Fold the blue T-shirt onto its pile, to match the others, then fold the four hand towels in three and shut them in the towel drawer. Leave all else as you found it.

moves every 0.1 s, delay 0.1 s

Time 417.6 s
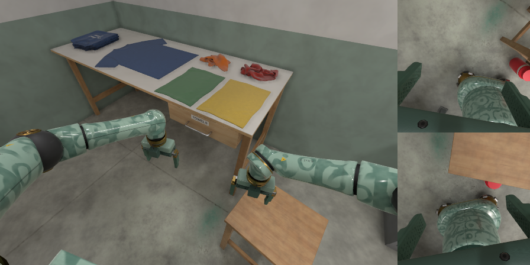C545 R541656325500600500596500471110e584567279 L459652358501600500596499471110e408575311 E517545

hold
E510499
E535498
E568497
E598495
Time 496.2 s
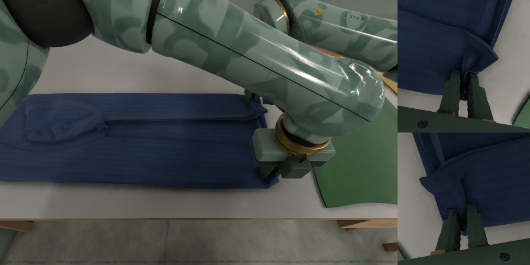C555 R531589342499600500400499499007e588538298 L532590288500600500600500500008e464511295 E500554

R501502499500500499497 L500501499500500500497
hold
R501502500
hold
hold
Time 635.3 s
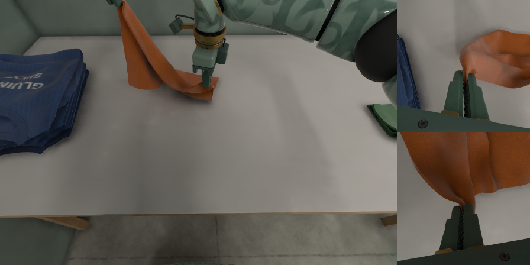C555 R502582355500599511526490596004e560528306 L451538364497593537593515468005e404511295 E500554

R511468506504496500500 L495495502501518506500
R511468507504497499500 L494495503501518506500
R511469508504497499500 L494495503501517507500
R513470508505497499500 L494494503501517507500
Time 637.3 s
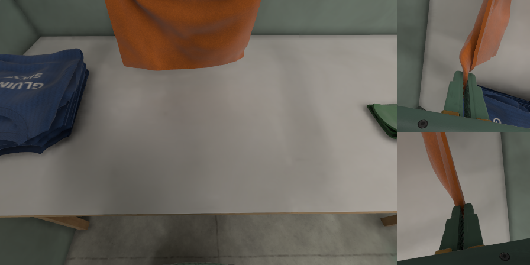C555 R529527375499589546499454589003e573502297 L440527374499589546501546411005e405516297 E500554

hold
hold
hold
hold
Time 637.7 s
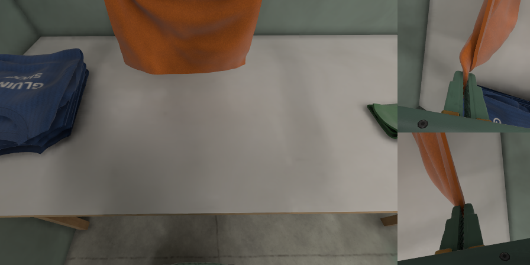C555 R529527375499589546499454589003e573502297 L440527374499589546501546411005e405516297 E500554

hold
hold
hold
hold
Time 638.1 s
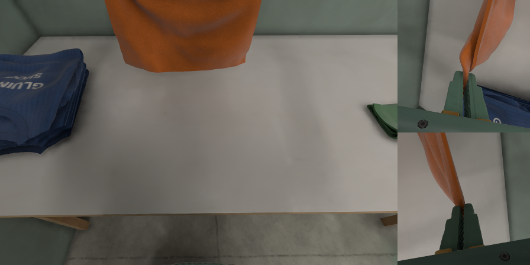C555 R529527375499589546499454589003e573502297 L440527374499589546501546411005e405516297 E500554

hold
hold
hold
hold
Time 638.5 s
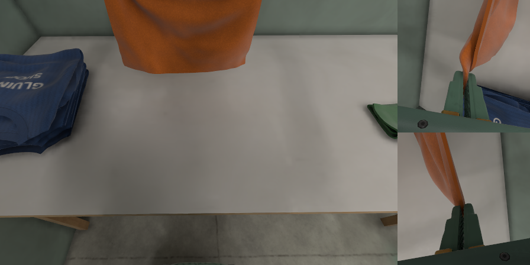C555 R529527375499589546499454589003e573502297 L440527374499589546501546411005e405516297 E500554

hold
hold
hold
hold
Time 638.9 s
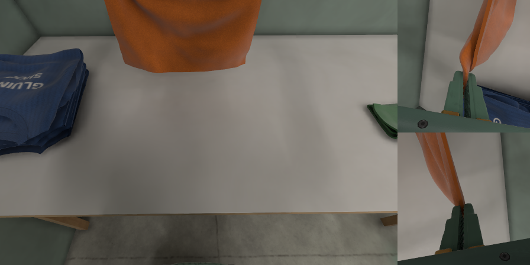C555 R529527375499589546499454589003e573502297 L440527374499589546501546411005e405516297 E500554

hold
hold
hold
hold
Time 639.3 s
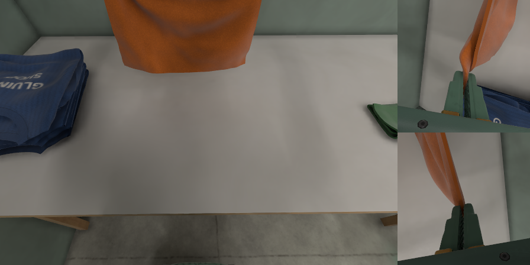C555 R529527375499589546499454589003e573502297 L440527374499589546501546411005e405516297 E500554

hold
R502504496 L498505494499500500500
R503510492499501499500 L497511487498500500500
R504517489497500499500 L495518480497500500500
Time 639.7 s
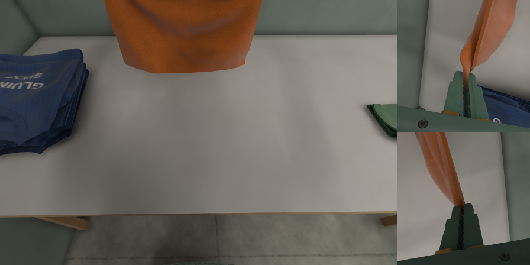C555 R529528375499589546499454589003e573502297 L440528373500589546501546411005e404516297 E500554

R505522486496500500500 L494523475496500500500
R506525482495501500500 L495526473495499501500
R507526479495501499500 L496527472494499501500
R506526476495501499500 L496526472494499501500
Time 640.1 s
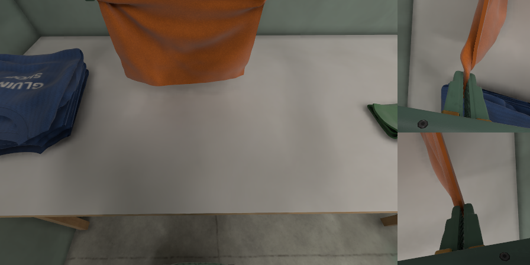C555 R530537369499591541499459591003e580506297 L439537364500591542501542409005e395521294 E500554

R504527473494501499500 L496527472494499501500
R503527471494501499500 L497528472494500501500
R503528470494500499500 L497527472494500501500
R503527470494500498500 L497526472494499501500
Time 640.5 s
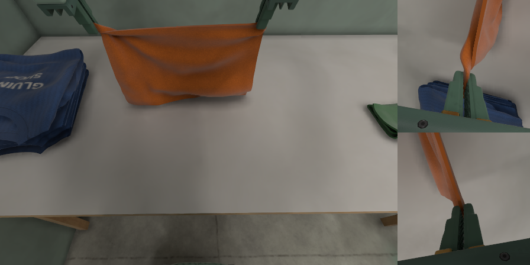C555 R530548359498594535499465594003e587510296 L439549352501594535501535406005e387525289 E500554

R503526470494501498500 L498526471494499501500
R503526470494501499500 L497526471494499501500
R503526470494501499500 L497526471493499501500
R503526470494501499500 L498525470493500501500
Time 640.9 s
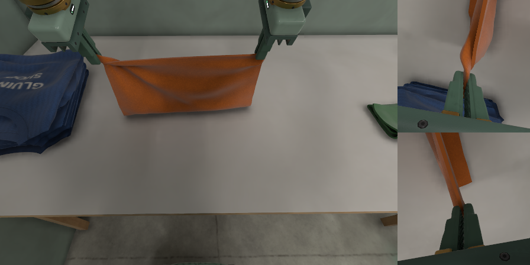C555 R530559346499596528498472596003e593515294 L439560341501596528501528404005e382529285 E500554

R503525470494501499500 L498525470494500501500
R503524469494501499500 L497525470494499501500
R503524469494500499500 L497524470494499501500
R503525469494500499500 L498524469494499501500
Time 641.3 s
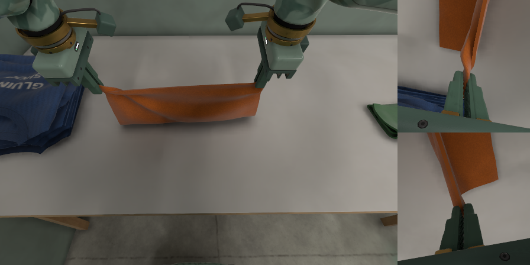C555 R531570334499598521499479598003e597520293 L439571328501598521501521402005e377532281 E500554

R503525469494501499500 L498524469494500502500
R503525469493501498500 L498525470493500501500
R503525469492500498500 L498525470492499501500
R503524469493500499500 L497525469492499501500
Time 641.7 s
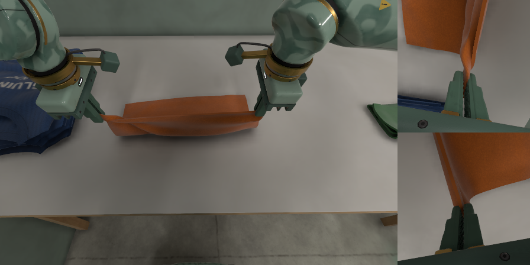C555 R531580322499599513498487599003e600526293 L439581316501599513501513401005e374536277 E500554

R503524468493501499500 L498524469493500501500
R503524468493501499500 L498524469493500501500
R503524469493500499500 L497524469493500501500
R503523468494500499500 L498523469494499501500
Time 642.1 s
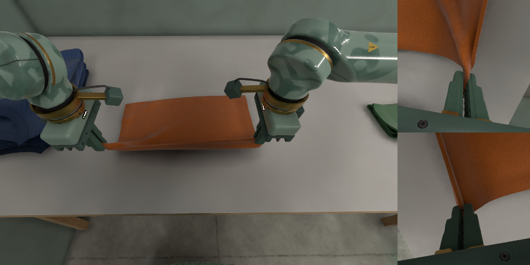C555 R531590309499600504498496600003e602533292 L439591303501600503501503400005e372540274 E500554

R503522468495501498500 L498522469495499501500
R503518474496501498500 L498518474496500501500
R502513481497500499500 L498513481
R503507489 L498507489
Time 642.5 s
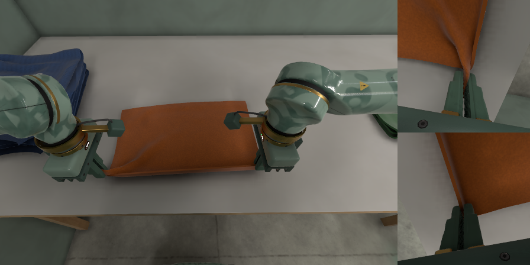C555 R531599297499600497499503600003e603539291 L439600292501600497501497400005e370544270 E500554

R503503495
hold
hold
R502500498499501499537 L497501499499500501536
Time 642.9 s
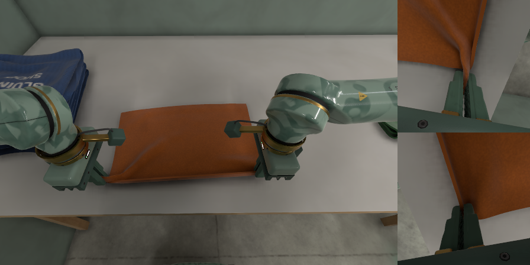C555 R531601295499600496498504600003e603540291 L440602289501600496501496400005e369545270 E500554

hold
hold
hold
hold
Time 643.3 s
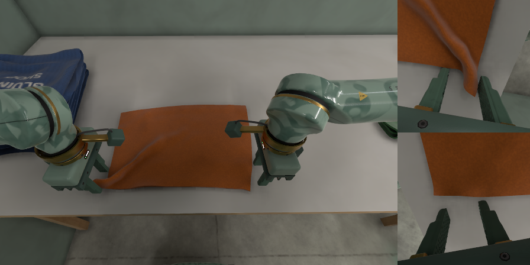C555 R532601295500600495499505600040e604540290 L439602289501600495501495400041e369545269 E500554

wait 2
R501495498 L499494497499499500500
R502489497 L497487496498499500500
R503482496 L496480495497500500500
R504477496500499500500 L496476494496499500500
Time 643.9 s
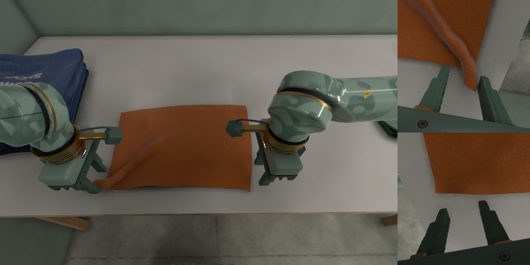C555 R532599294500600495499505600040e604539290 L438600288501600494502494400041e369544269 E500554

R505477501501495500500 L499476497497495501500
R505479508501490500500 L503478501499491501500
R505480515501489500500 L507480505500489501500
R506480520502489500500e501482497 L508480507500489501500
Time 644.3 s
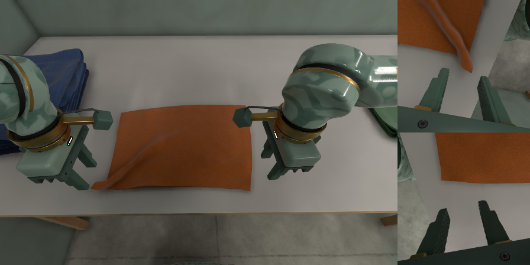C555 R534590295500600497491503600040e606533289 L438590287500600490509490401041e369538270 E500554

R507481523502489500500e503482496 L510480508499489501500
R507482524502489500500 L510482507499489501500
R506485519502491500500 L508485506500491501500
R504489512501494500500 L505489504500494500500
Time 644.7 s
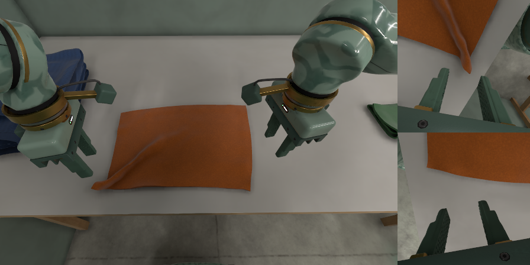C555 R537581304500600499475501597040e607526287 L442581291500599490525490404041e372532275 E500554

R502494506501497500500 L503494501500497500500
L501498500
R500499500
hold
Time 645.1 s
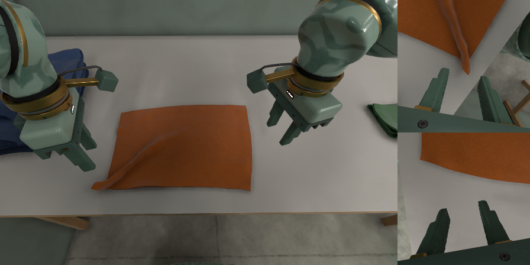C555 R538579308500600500469500595040e607524287 L443578292500599490531490405041e374529276 E500554

R499499500500499500500
R496500504500497500500 L501502500501498500500
R492501508501494500500 L502505501501496500500
R487501513501490499500 L503508501501493500500
R483501517502487499500 L504510501502491500500e503508503
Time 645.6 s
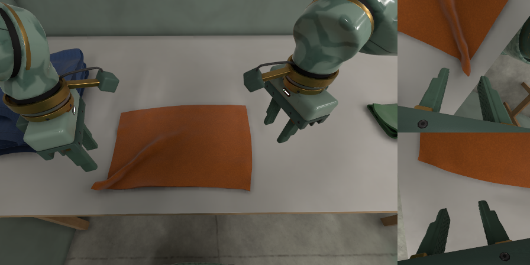C555 R536579310500600501465499594040e605524288 L443580292500600491534491406041e374530276 E500554

R482501519502485500500 L505511501502490501500
R482501519502485500500 L505511502502490501500
R482501519502486500500 L505511502502490500500
R481501519503486499500 L504511502502490500500
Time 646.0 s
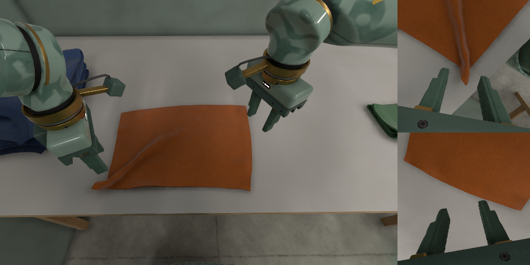C555 R529580318501600503446498584040e597523294 L445585293500600493547494412041e375533278 E500554

R481501519503485499500 L504511501502491500500
R481501519502485500500 L505511501502491500500
R482501519502486500500 L505511502502490500500
R482501518502486500500 L505511502502490500500
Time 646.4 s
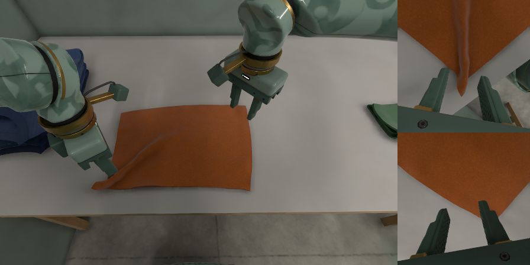C555 R521580326501600506429497570040e588522299 L447590294501600496559496419041e376535280 E500554

R481501519503485500500 L504511501502490501500
R482501518503486500500 L504510501502491501500
R486501515502489500500 L504508501502492500500
R490500510501492500500 L503506501502494500500
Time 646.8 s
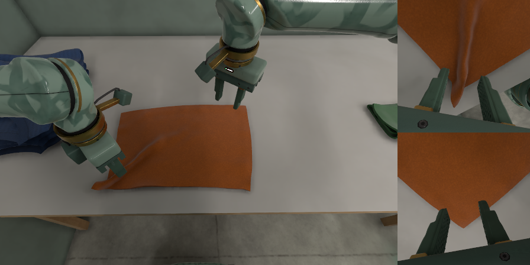C555 R513581335500600509415495553040e579521302 L449595295500600499570499429041e378537282 E500554

R494500505501496500500
hold
hold
R500499499500500500500
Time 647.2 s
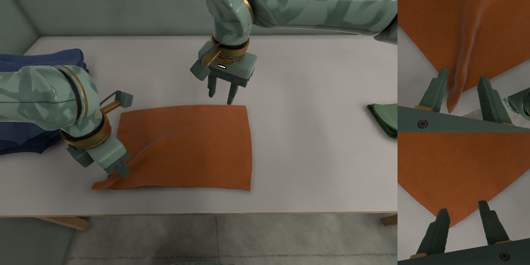C555 R510581338500600510412495547040e576522303 L450596295500600500574500433041e379538282 E500554

hold
L500500499
L500503499
L500506499
L500510500
L500513500
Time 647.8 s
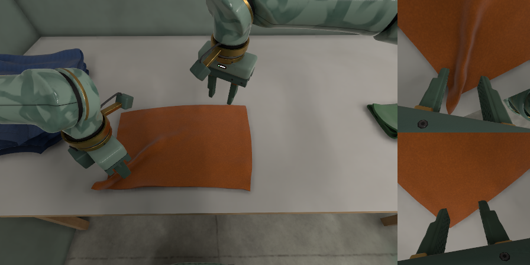C555 R510581338500600510412495547040e576521303 L450598295500600500574500433041e379539282 E500554

L500515499
L500515499
L500512500
L500508500
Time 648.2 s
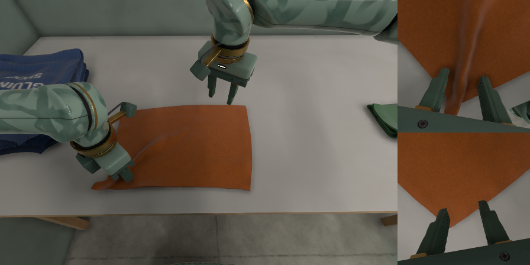C555 R510581338500600510412495547040e576521303 L450604295500600500574500433041e379543282 E500554

hold
hold
hold
L500502500500500500534
hold
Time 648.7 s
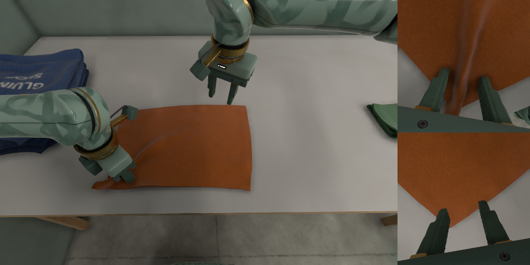C555 R510581338500600510412495547040e576522303 L450606295500600500574500433041e379544282 E500554

hold
L500502499
hold
hold
L499497499500496500500
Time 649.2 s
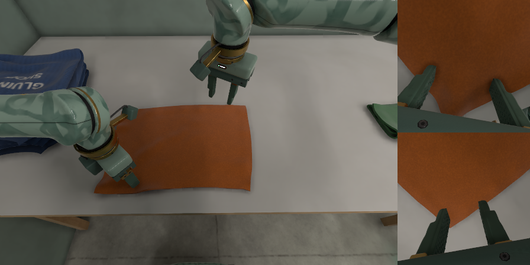C555 R510581338500600510412495547040e576522303 L450606295500600500574500433074e379544282 E500554

L498492499500493500500
L496484499500489500500
L495478498500486500500
L495476498500485500500
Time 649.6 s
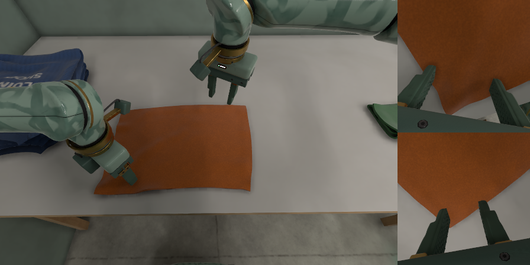C555 R510581338500600510412495547040e576521303 L449601295500600500582500442075e378541281 E500554

L496478498500485500500
L497482499500488500500
L497486499500491500500
hold
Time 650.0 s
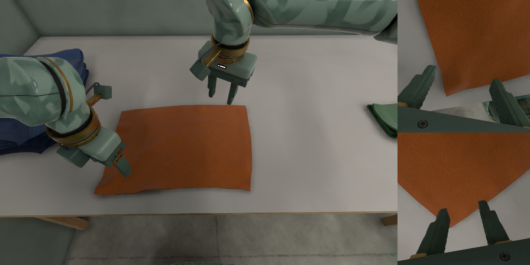C555 R510581338500600510412495547040e576521303 L447592294500600500591500460075e376534280 E500554

hold
L500500500
hold
hold
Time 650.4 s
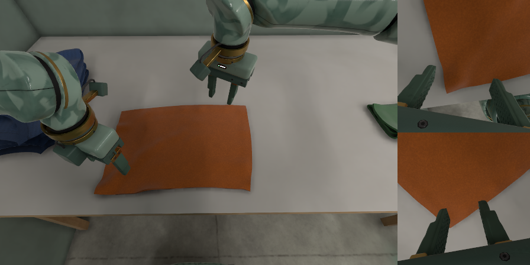C555 R510581338500600510412495547040e576521303 L447591294500600500592500462075e376533279 E500554

L502499500 B500501500
L504499500 B500503500
L506500500 B500506500
L508500500 B499508500
L510500500 B499510501
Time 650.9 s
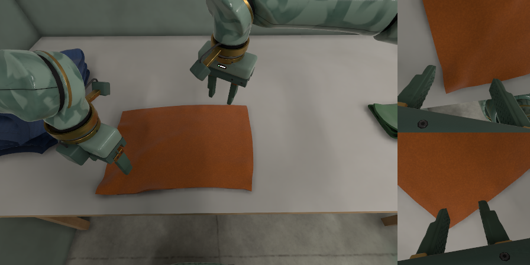C555 R510581338500600510412495547040e575521303 L448591294500600500592500462075e377533281 E500554

L512499500 B499511501
L513499501 B499513500
L514499501 B499514500
L515500501 B499515501
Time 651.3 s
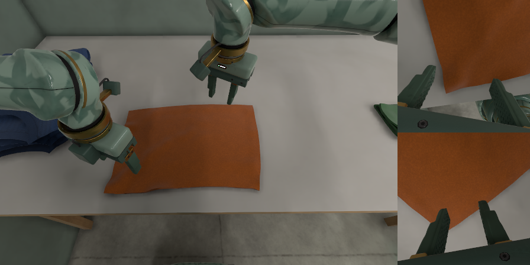C555 R510581338500600510412495547040e575521303 L453591295500600500592500462075e381532285 E500554

L516500501 B499516501
L516499501 B499516501
L515499501 B499515501
L515500501 B499515500
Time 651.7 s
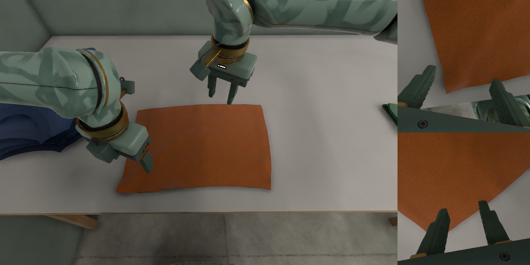C555 R510581338500600510412495547040e576521303 L460591296500600500592500462075e388531290 E500554

L515500500e512503509 B499514500
L513499500 B499513501
L511499500 B499511501
L509500500 B499509500
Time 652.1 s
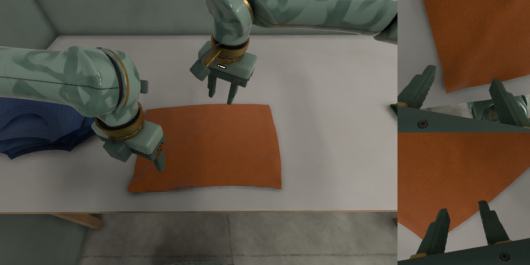C555 R510581338500600510412495547040e576522303 L466591296500600500592500462075e394531294 E500554

L508500500 B500507500
L505499500 B500505500
L503499501 B500503500
hold
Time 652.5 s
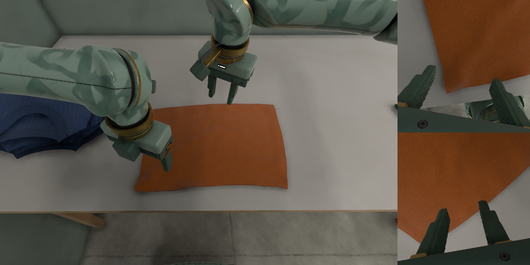C555 R510581338500600510412495547040e576522303 L469591296500600500592500462075e397531296 E500554

hold
L500500499
hold
hold
hold
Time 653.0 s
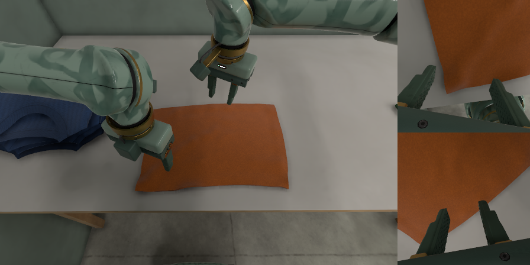C555 R510581338500600510412495547040e576522303 L470591296500600500592500462075e397531296 E500554

R493501500500497500500 L499500499500498500466
R485503501499494500500 L498500498500496500500
R475504501499490499500 L496501497500494500500
R469505502499488499500 L495502496500493500500
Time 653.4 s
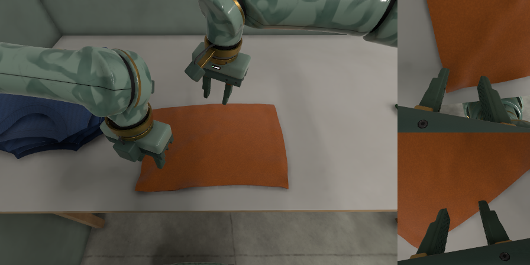C555 R506582338499600509409496541040e573522304 L469592296500600500594500466041e397531296 E500554

R466506503499487499500 L495502495500492500500
R466506503499486499500 L495501495500492500500
R467506502499486499500 L495501495500492500500
R467506502499487500500 L495501496500492500500
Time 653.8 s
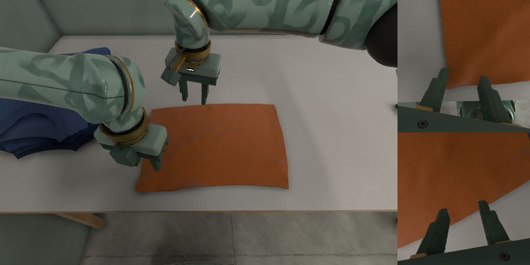C555 R491585339500600507403499522040e558523306 L467592294500600500597500477041e395530295 E500554

R467507502499487500500 L496502496500492500500
R469508502500487499500 L496503496500492500500
R470511502500490499500 L496504496500492500500
R471513502500494500500 L496505496500493500500
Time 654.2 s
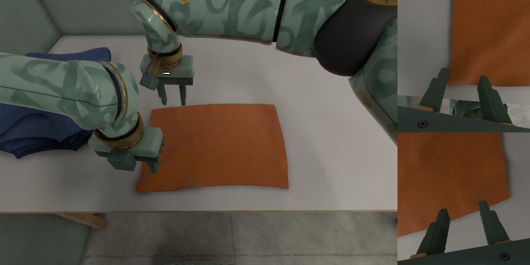C555 R477588341500600505400500503040e543526305 L465594293500600500599500489041e393530294 E500554

R473517501 L496508496500494500500
R475520501 L496510497500494500500
R480518501 L497509497500495500500
R485513501 L498506498500496500500
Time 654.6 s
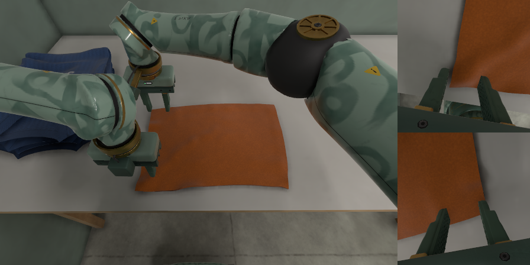C555 R466596341500600504400500500040e528532302 L463598292500600500600500498041e392532293 E500554

R493507500 L500503499
hold
hold
R500499500
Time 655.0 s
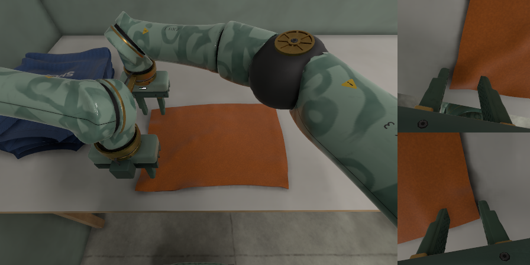C555 R463599342500600505400500500040e523535300 L463599291500600500600500501041e391533293 E500554

hold
hold
R500503499 L500503499
R500507499 L500508499
R500511500 L500512500
